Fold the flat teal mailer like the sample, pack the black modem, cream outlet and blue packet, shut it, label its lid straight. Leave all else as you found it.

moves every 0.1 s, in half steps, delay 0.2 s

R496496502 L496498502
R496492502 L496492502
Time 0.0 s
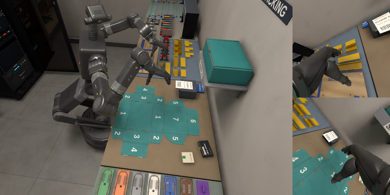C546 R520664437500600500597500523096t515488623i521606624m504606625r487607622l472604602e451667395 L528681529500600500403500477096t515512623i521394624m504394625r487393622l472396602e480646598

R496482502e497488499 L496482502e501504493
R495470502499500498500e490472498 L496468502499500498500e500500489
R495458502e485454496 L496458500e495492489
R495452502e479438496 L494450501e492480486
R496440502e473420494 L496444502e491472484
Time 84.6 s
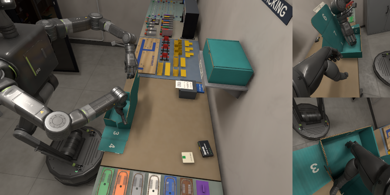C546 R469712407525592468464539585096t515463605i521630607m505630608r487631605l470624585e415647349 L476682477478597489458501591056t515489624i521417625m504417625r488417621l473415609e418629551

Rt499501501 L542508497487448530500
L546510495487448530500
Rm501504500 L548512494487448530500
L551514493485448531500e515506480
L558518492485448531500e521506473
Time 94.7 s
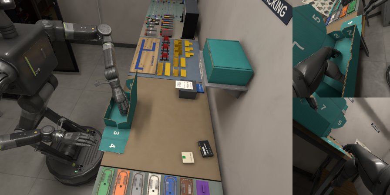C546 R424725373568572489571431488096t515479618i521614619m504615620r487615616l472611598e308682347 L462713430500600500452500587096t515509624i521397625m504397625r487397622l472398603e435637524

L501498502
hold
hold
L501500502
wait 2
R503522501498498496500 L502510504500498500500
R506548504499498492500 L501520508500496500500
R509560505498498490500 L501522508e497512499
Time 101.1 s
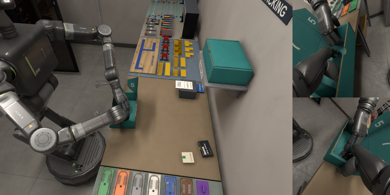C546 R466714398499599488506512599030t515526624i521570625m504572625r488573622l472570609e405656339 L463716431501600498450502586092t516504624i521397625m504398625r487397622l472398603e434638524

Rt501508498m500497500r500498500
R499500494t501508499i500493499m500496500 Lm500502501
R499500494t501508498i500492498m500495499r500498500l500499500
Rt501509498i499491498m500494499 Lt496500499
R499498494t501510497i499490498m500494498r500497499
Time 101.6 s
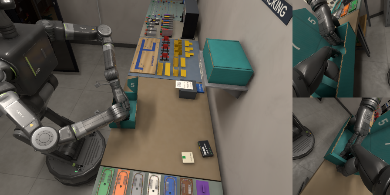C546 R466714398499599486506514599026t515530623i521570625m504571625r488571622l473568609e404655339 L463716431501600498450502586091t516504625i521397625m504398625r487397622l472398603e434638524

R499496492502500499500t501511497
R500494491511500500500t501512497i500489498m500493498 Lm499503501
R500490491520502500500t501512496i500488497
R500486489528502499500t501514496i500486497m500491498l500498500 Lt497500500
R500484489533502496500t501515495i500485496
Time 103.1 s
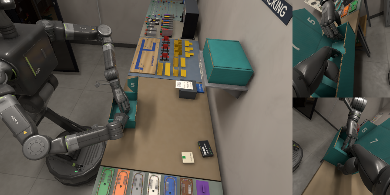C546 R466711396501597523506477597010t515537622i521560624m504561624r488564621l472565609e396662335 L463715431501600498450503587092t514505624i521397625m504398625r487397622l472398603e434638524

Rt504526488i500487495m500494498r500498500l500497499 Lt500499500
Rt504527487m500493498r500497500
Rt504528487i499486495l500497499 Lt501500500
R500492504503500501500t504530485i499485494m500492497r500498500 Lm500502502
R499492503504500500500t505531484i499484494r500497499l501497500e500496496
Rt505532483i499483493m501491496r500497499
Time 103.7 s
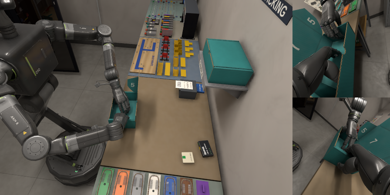C546 R466711395501597524506476597005t515539623i521557624m504558624r488561621l472563609e396662335 L463716431501600498450502587092t514505624i521397625m504398625r487397622l472398603e434638524

hold
Rt505533483l500496499 Lt501500500
hold
Lm500501501
Lt502500500
R500494504491502500500 L494518507
R501496506480502500500
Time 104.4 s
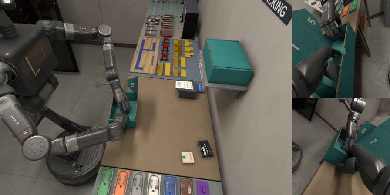C546 R466711396501597525505475597004t515538623i519557624m504558624r488560621l472562609e396662334 L463715431501600498450503587092t515505624i521397625m504398625r487397622l472398603e434638524

R501496508474502501500 Lm499501502
R500498509472502501500
R500504509468500501500
R500508509462500504500
R500512509460500503500 Lm499501501
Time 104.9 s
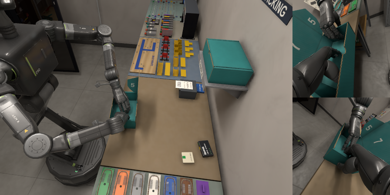C546 R466712396500600506506494600004t515538623i519556624m505557624r488559620l472560609e400657335 L463716431501600498450502587092t515505624i521397625m504398626r487397622l472398603e434638524

R499516507461500502500t503525489i501489496m500495499 Lt502500501
R497516503475500502500t501508497i500497499m500499500 Lm500501500
R498514501490502502500t500500499i500501501m500501501r500501500l500501500
R498506496505502502500t500500499i499503500m500503500r500503500l500502500
R498492495515500500500t500502499i500501500m500501500r500502500 Lt503501500
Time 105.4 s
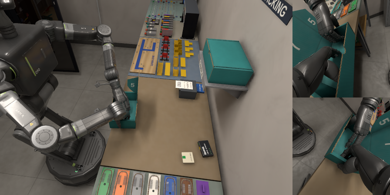C546 R466712397499598480506520598006t515535624i520555624m504556623r488558620l472559608e406654339 L463716431501600498450502587092t515504624i521397625m503397626r487397622l472398603e434638524

R497470493525500498500t500502500i500501500m500502500r500502500l500502500
R497446493527500497500t500497500i500505500m500505500r500505501l499505500e481492471
R498424490519500498500t500489500i500513500m500511501r500511501l500510501e487476471
R499416487511500500500i501512501r500508501l500509501e496468476
R497436477t500494500i501506501m500505501
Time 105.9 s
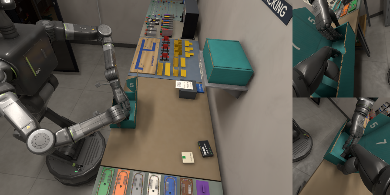C546 R466705396500600497506503600014t515533624i519561624m504562623r488564621l472564608e402652334 L463716431501600499450501587092t516504625i521397625m504397625r487397622l472398603e434638524

R497466469t500498501i501501501l500502500
R497500477
R498520490498500501500
R497526499496500502500
R500522500495500502500m500501501 Lm500501501
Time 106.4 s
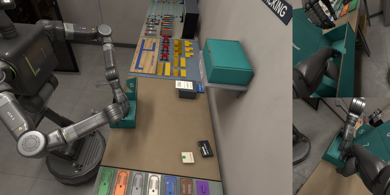C546 R466696390500600500506500600031t515524625i520570626m504569625r488570621l472572609e400650330 L463716431501600499450501587092t516505625i521397625m504397625r487397622l472398603e434638524

R499530498493500503500
R500536496493500503500i501502501 Lt502501499
R499536494493500503500i501503501
Ri500504501m499502501
R498536490493500503500i500505502 Lm500504501
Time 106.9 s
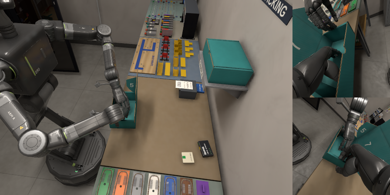C546 R466697391499600499506501600029t515524625i521567624m505568624r488570621l472572609e402650331 L462716431501600499450501587092t516504624i521397625m504396625r487397622l472398603e434638524

Ri500506502
Rm499503502
Ri500507502 Lm501505501
Rm499503502
Lt503501500
Ri501508503m500503503 Lm501506501
R497522493495500502500m500504503
R498498495497500499500i501509503
R494474485501504497500t500496500i500513501m499507502r500504500l500504500 Lm501506501
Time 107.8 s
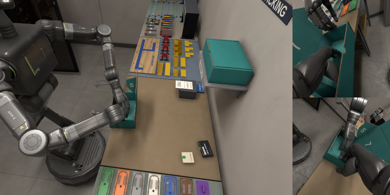C546 R466697391499600499506501600030t515524625i521568625m504569625r488570621l472572609e401650331 L463716431501600499450502587093t516504624i521397625m504396625r487397622l472398603e434638524

R487448466501510497500i500506500m500507501
R484438448500516500500t500498500i500497499m500501499
R487448447501518502500t501495499i500499498m501502498r500505500l500505500 Lt501499500
R497462449503526507500t501497500i500499499m500500499r500503500l500503500 Lt500499500m499505502
R510474449506540519500t500493500i500505499m500505499r500506500l500506500e485480480
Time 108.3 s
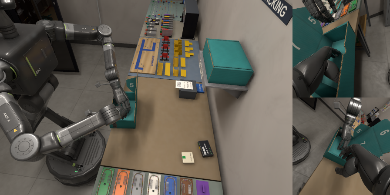C546 R464687383500600500514500599041t514520625i521576626m504576626r488574621l472576609e395646323 L463716431501600499450502587093t517506624i521397625m505397625r487397622l472398603e434638524

R523484453509550526500t500496500i500503500m500503500r500504500l500503500e495484489 Lt501498501
R533490461511554530500t500493500i500506500m500506500r500507500l500506500e504488498 Lt501498501
R537494470513554529500t500497500i500503500m500503500r500503500l500503500
R538498483514554527500t500496500i500504500m500504500r500504500l500504500 Lt501498500
R538502492516552526500 Lt501499500
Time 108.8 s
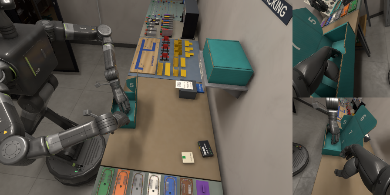C546 R468682371483598511551499586055t515512624i521582625m504582626r488583621l472584609e394642321 L463716431501600498450502587093t516506624i521397625m504398625r487397622l472398603e434638524

R540504497518552527500
R543508498520552526500 Lt500499500
R547512497518554527500
R549514496518552527500
R553514496518552527500 Lm500504501
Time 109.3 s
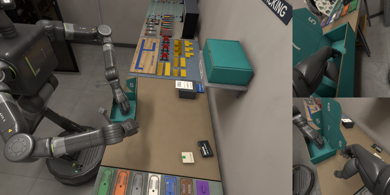C546 R479683370471588538584505554061t515509624i522585625m504585625r488585621l473587609e398644325 L463716431501600498450502587093t516506623i521397625m504398625r487397622l472398603e434638524

R560516497520552526500 Lt500498500
R570520500522552525500
R577522510523548523500
R578522529522544521500 Lt501498501
R563516549518534516500
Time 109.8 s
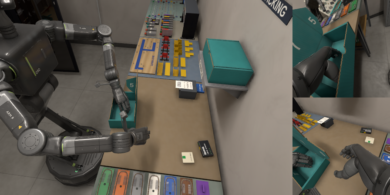C546 R495688370475571566597521514061t515509624i521585625m504585625r488585621l473587609e407646335 L463716431501600498450502587093t516506623i521397625m504397625r487397622l472398603e434638524

R534508566510518507500e521500532
R510500561e504502509
R498496536
Lt500499500
R498498501500500500500
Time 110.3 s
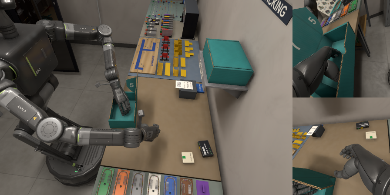C546 R506690383483561577596529498061t515509624i521585625m504585625r488585621l473587609e412646344 L463716431501600498450502587093t516506624i521397625m504397625r487397622l472398603e434638524

hold
Lt501499500
hold
hold
R497496503 Lm500504502
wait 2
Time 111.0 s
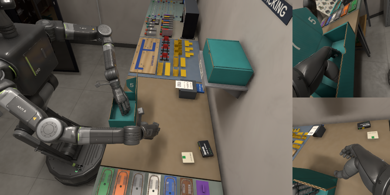C546 R505690384483561577596529498061t515509624i521585625m504585625r488585621l473587609e412647344 L463716431501600498450502587093t516506624i521397625m504397625r487397622l472398603e434638524

hold
R486498504500498500500
R472498506 Lm500504501
R462498504
R459496501 Lt501499500
R456498504
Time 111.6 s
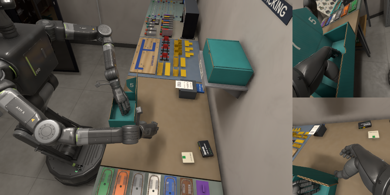C546 R502690385482561577596529498061t515509624i521585625m504585625r488585621l473587609e408648338 L463716431501600498450502587093t516506624i521397625m504397626r487397622l472398603e434638524

R454498509
R453498517t500498500
R454498525t501496500 Lt502499500m500503501
R460498533t502493500
R468498541t502492500
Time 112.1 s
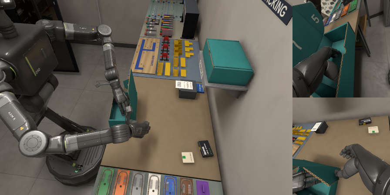C546 R491690386483562577596529498056t514514624i521585625m504585625r488585621l473587609e399650329 L463716431501600498450502587093t516506623i521397625m504398625r487397622l472398603e434638524

R478498545t502491500
R486500548t502492500e508496503
R502498549
R515498548t502497500
R524498544
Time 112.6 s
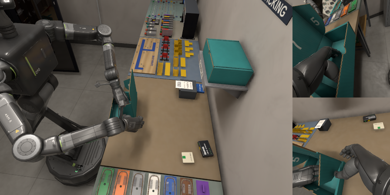C546 R485690396482561577596529499064t514506624i521585625m504585625r488585621l473587609e398650328 L463716431501600498450502587094t516506623i521397625m505398625r487397622l472398603e434638524

R525498537t502503501i500497500m500497500r500497500l500498500 Lm499502501
R518488527t501502501i500495500m500495500r500495500l500495500
R509480520i500493500m500493500r500493500l500493500
R502482514t501500500i500489500m500489500r500489500l500490500
R499492512t502504500i499499500m500500499r500495500l500496500
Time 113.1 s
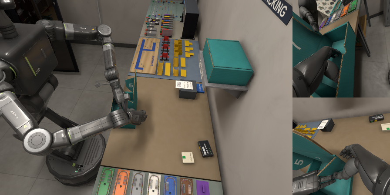C546 R490689405482561577596530499061t514505625i521581625m504581626r488581621l473583609e404650334 L463716431501600498450502587094t516506623i521397625m505398625r487397622l472398603e434638524

R497498508t502517499i499496499m500500499l500499500
R496498506t503531496i499490497m500498498 Lm498502501
Rt504538492i500484496m500492498
hold
Rt502524490i500484496m500485498r500496500l500495500
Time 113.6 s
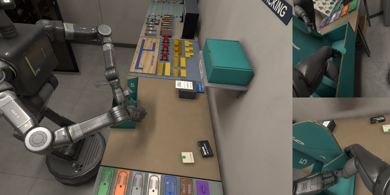C546 R489687407482561577596529499031t515525623i520568623m504574624r488575621l473577609e404649334 L463716431501600498451502587094t516506623i521397625m504397625r487397622l472398603e434638524

Rt500508497i500487497r500490500l500490500
Rt499499501i500490499m500492500r500485500l500486500
Rt500506499i499490498l500489500
Rt501509497i499492498
Rt502516494i499490497m501495499r500497499l500494500
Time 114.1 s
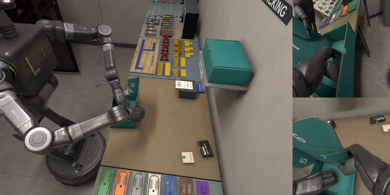C546 R490687407482561577596529499007t516537621i521557623m504561623r488563622l473565610e404649334 L463716431501600498451502587093t516506623i521397625m504397625r487397622l472398603e434638524

R499500503t502519492i500488496m501494499r500496499l500498499
Rt503522490i500487495m500493499l500497499 Lm499502501
Rt503526488i499485494m500493498r501495498l500497499
Rl500498500
Rt504528486i499482492m501490496
Rt502515494i500491496m500495498r500498499l501499500
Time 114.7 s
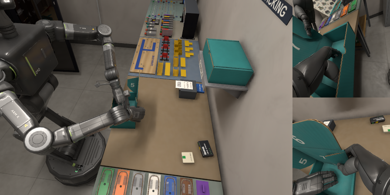C546 R490687407483561577596529499005t516538621i520556624m504559624r488561622l472561609e404649334 L463716431501600498451502587094t516506623i521397625m504398625r487397622l472398603e434638524

Rt501500500i501500500m499500500r499500500l500500499
Rt500499500i500501500m500501500r500501500l500501500
Rt500499500i500502500m500502500r500502500l500502500
Rt500499499i500503500m500503500r500503500l500503500
Rt500499499i500503500m500503500r500503500l500503500
Rt500492501i500509501m500508500r500508500l500509500
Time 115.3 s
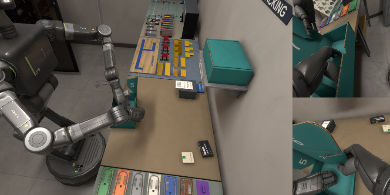C546 R489687407482561577596529499010t516534622i521557624m504560625r487562622l473563609e404649334 L463716431501600498451502587094t516506623i521397625m504397625r487397622l472398603e434638524

Rt500489502i500509501r500506500
Rt500489503i500507501m500505501
Rt500492502
R498498486t501490501i500507500m500506500r500505500l500505500
R494498461t501487500i500511500m500510500r500510500l500510500 Lm500502502
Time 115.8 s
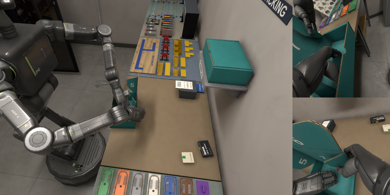C546 R489687407482561577596529499033t514521624i521568625m504569625r487570622l473572609e404649334 L463716431501600498451502587094t516506623i521397625m504397625r487397622l472398603e434638524

R491498434t501494500i500505500m500505500r500504500l500504500
R489498415t501494499i500506500m500506500r500506500l500506500
R487498405t500500499i500505500m500504500 L501506502503494503500t502497502i500503500m499506501r500503500l500503501
R484498404t500503500i500504500m500504500e467490464 L512490497503484503500
R474494417493494494500t500505500i500501500m500501500r500501500 L518464492503480503500t499496502i500502500m499505500r500505500l500503501
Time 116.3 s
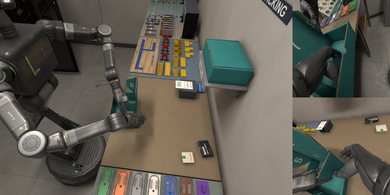C546 R488687392483561577596529498055t515508624i521578625m504578625r487579622l473581610e398649327 L463716431501600498450502587093t516506623i521398625m505397626r487397622l472398604e434638524

R459486442482484484500 L510436489503484501500t497498500i500504500m500503499r500504500l500502501
R443482466472476477500t500503500i500499500m500499500r500499500l500499500 L495418489502490499500t497497499i500505500m500503499r500505500l500501501
R435484481468472473500t500508500i500496500m500498500 L482410493m500504500r500505500e508452503
R428490490468474473500t500502500i500499500m500499500r500498500l500498500 L471422498500494500500t500497500i500504500m500505500r500505500l500501501e505456507
R418498503470478472500t500510499i500495500m500497500 L464446503500486500500t500495500i500504500m500505500r500505500l500502501
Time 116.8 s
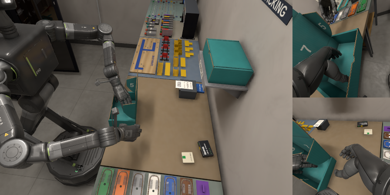C546 R479686375482573566598518507052t516514624i521580625m504580625r487580622l473582610e387645317 L465703429500600500440500580081t515501625i521405626m504405625r487405622l472402605e436632524

R411502515472484471500t499500500i500499500r500498500l499500500 L450470507497478499500t500495500i500509500m500505500r500505500l500507503
R408508525475488474500t500503500i500497500r500498500l499498500 L435482511497472499500t500496500i500504500m500505500r500505500l500509503
R407512532479490477500t500498500i500499500m500498500r500497500l500497500 L430488516497470497500t500493500i500507500m500505500r500505500l500509502
R410516538480490478500t500499500 L439492516498470496500t500496500i500504500m500505500r500505500l500507501
R415522544478490475500t500499500m500499500r500497500l500497500 L448500516496474495500t500492500i500509500m500509500r500505500l500506500
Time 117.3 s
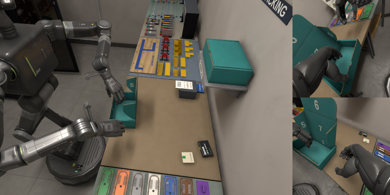C546 R458687376494590542598497520042t515520624i521575625m504577625r487578622l472580610e369640307 L453692430501600499427502568066t515495625i521413626m504413625r487413622l473411609e435632526

R420528551474488472500t500506500i500497500m500499500 L454506514495478493500t500491500i500505500m500505500r500505500l500505500
R434532564476488471500t500501500i500498500m500498500r500498500l500500499 L461514515494480492500t500489500i500505500m500505500r500509500l500505500e495528493
R461534574481492471500t500505500i500497500r500498500l500498500 L467520515496482491500t500497500i500505500m500505500r500505500l500505500
R480536583484496474500t501515497i500492499m500495499r500497500l500496500 L474528516495482489500t500497500i500506500m500505500r500505500l500505500
R490536587488498477500t500499500i500499500m500499500e532592547 L481534517492484486500t500497500i500506500m500505500r500505500l500505500
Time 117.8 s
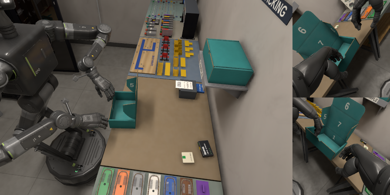C546 R438694388513596524593479531037t515522624i521573625m504574625r487574622l473577609e362646308 L441694433508600495414509551044t515482625i521423626m504422626r487423622l473420609e433639525

R494542581491498475500t500507498i500495499m500496499r500497500l500496500e519590553 L488542523487488475500t500496500i500505500m500505500r500505500l500505500
R498550564495498469500t499495501i500500501m500499500l500498500e491586550 L495550528480494461500t500496500m500505500r500504500l500504500
R501554541500500465500t500503500i500498500e462574543 L499558531477498453500t500496499i500503499m500501499
R508548518507500462500t501512497i500494498m500497499e444558531 L504562533477500453500t501486497i500508498m500504499
R519534505509500470500t500497501i500501500m500499501 L515548524484502463500t500498500i500502500m500501500r500501500
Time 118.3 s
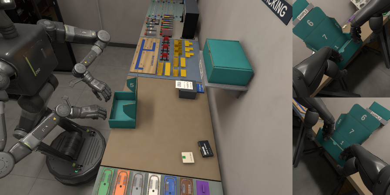C546 R437706407536592518585460535026t515528623i521568625m504570625r487570622l473572609e363669320 L438704438531594486415534539032t515477625i521431626m504430625r487430622l473428609e425654530

R534518498 L533524511491502480500t500493499i500503500m500503500
R556504499500504496500 L563504503498504495500t499505501i500496501m500499500e509474509
R580498502500506500500 L590498502500506500500e519456509
R594500504500508500500 L605498504500508500500e519454509
R600498504500508500500 L607498505500508500500e517460508
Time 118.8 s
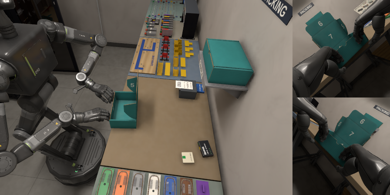C546 R446712408550584521578446532028t515526624i521568625m504569626r487569622l473571609e362675326 L448712442549584476425555537024t515471624i521434625m504432625r487431622l473428609e422654534

R597498503500508500500 L605498504500508500500e518464501
R597496501500508500500 L606496501500508500500e518470492
R585498500500508500500 L595496497500508500500e517478488
R569496498499508498500 L577496496500506500500e512486488
R539482494497506508500 L545486502503504507500e515470494
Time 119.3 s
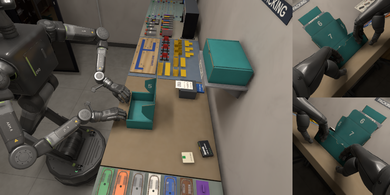C546 R472712409551584517580446526029t515525624i521568625m504569626r487569622l473571609e379676334 L475712442547584473427554542028t515474624i521432625m504431625r487431622l473428609e427646534

R501456488492502527500 L507464512512502521500
R468440477489504540500t500498500i500502500m500501500r500501500l500501500 L480444524521498532500t500502500i500499500m500499500r500499500
R446438463489508544500 L465440535523494538500
R433446449493516538500t500495500i500505500m500505500r500505500l500505500 L459444551519486533500t500505500i500495500m500496500r500495500l500496500e503392516
R429450433496526526500e479452452 L455448566511474526500r500496500
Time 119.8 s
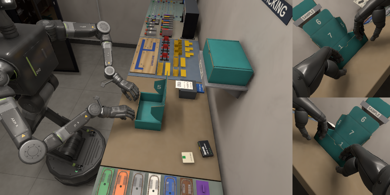C546 R475704406535593510590464524031t515524624i521570625m504570626r487570622l473572609e390663329 L481705446532593481420537547029t514475624i521431625m504431625r487430622l473428609e431628535

R426456421500532515500t500496500i500504500m500504500r500504500l500504500e458462449 L454454579505466517500t501505500i500495500m500495500r500495500l500495500
R427460414501532513500t500496500i500504500m500504500r500504500l500504500e445462445 L456456587501464513500t501504500i500496500m500496500r500496500l500496500
R429468409500532511500t500496500i500504500m500504500r500504500l500504500e437464447 L460462592502464510500t500505500i500496500m500495500r500495500l500495500
R435470406500530511500t500495500i500505500m500504500r500505500l500505500e433456449 L464466592502466510500t500505500i500496500m500496500r500496500l500496500
R439474402501528508500m500503500e425448450 L466470596502468510500t500504500i500496500m500496500r500496500l500496500e436494568
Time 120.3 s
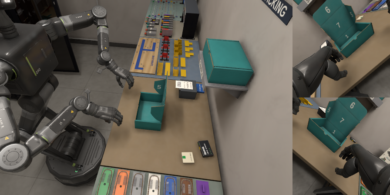C546 R457693386518598503598482503043t515518624i521576625m504576626r487577622l473579609e379652316 L469693464517598492406519527042t515482624i521424625m504424625r487424622l473422609e423614546

R440478400501526508500t500495500i500504500m500504500r500504500l500504500 L469472599502470510500t500504500i500496500m500496500r500496500l500496500
R443480401501524508500i500503500m500504500r500503500l500503500 L471476598501472508500t500504500i500496500m500496500r500496500l500496500
R444482398500524509500t500495500i500504500m500505500r500504500l500503500 L473478602501472508500t500505500i500496500m500496500r500496500l500497500e414514562
R446484397500522509500i500504500r500504500l500503500 L475482603501474508500t500504500i500496500m500496500r500496500l500497500
R447486395501522508500t500496500i500504500m500504500r500504500 L478484604501474508500t500504500i500496500m500496500r500496500l500497500
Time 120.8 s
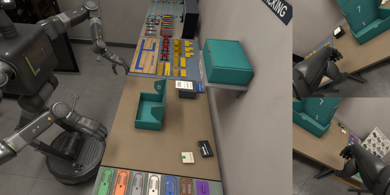C546 R441687361511599501597489479056t515512624i521582625m504582626r487583622l473585609e358637304 L461686489511599496401511501056t515488624i521418625m504418625r487417622l473415609e404614563

R449488394501522506500t500496500i500504500m500503500r500504500l500504499 L480486603501476508500t500504500i500496500m500496500r500496500l500496500
R450492393501520506500t501496500i500503500m500503500r500504500 L482488602501476508500t500504500i500496500m500497500r500497500l500497499
R454494396501518506500t501496500i500504500m500504500r500504500l500503499 L484492601503478507500t500504500i500496500m500496500r500496500l500497499
R455496393501518506500t500497500 L484494603503478507500
R458496396501518506500t500496500i500503500m500504500r500503500l500502499 L486494598501480506500t500503500i500497500m500497500r500497500l499495498
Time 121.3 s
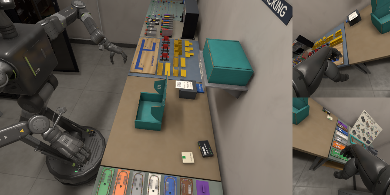C546 R428684334505600500592496461068t515505624i521588625m504588626r487589622l473590609e336616302 L455682515505600499402504479068t515495624i521411626m504412625r487411622l473411609e380619574

R462496403501516506500i500502500e454456516 L488496591500482504500
R474498431500512504500l500502499 L492498565502488504500t500502500
R489498465 L499500531
L503500507501498502500
hold
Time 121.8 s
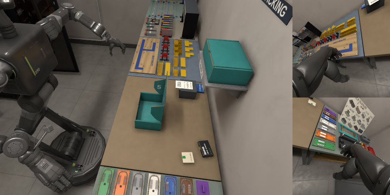C546 R418684311501600500586500449076t515501624i521592626m504592626r487593622l473593607e326605305 L451681537500600500406500465075t515498624i521408626m504408625r487408622l473409608e365623576

hold
hold
hold
R503500501
R504502500
